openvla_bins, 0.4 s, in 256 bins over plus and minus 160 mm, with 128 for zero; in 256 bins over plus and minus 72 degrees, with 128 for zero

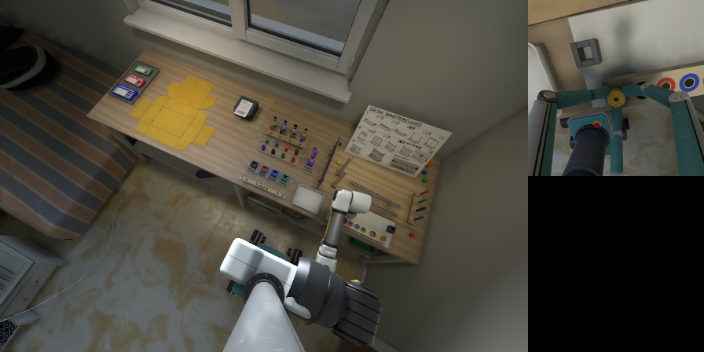R 384 213 1211, -1 36 93, 39 86 -33, 19, tips 0 -15 199, 14 7 199, -13 9 199. Base. Camera 1254, 0 -36 -93

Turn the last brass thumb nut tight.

128 128 128 128 128 128 0 128 111 136 151 135 141 109 147 142 128 128 128
